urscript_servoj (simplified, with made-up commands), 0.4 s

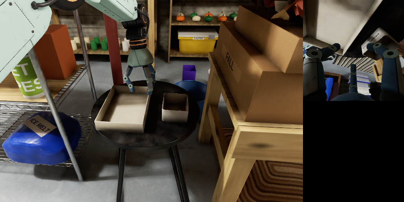R joints -28 43 63 -18 72 80, 553 233 668, -6 -25 -97, 71 -69 13, 74, tips 0 -45 147, 39 23 147, -39 22 147. Torso joints 23. Camera 179 -267 1051, 51 63 -58, 77 -64 -1
servoj([-0.4896, 0.7541, 1.0962, -0.3201, 1.2644, 1.3962])
rq_move(122)
set_thumb([0.000, -0.045, 0.147])
set_index([0.039, 0.023, 0.147])
set_middle([-0.039, 0.022, 0.147])
set_torso([0.023])

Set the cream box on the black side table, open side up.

servoj([-0.5005, 0.6700, 1.1696, -0.3185, 1.2823, 1.4035])
set_middle([-0.039, 0.023, 0.147])
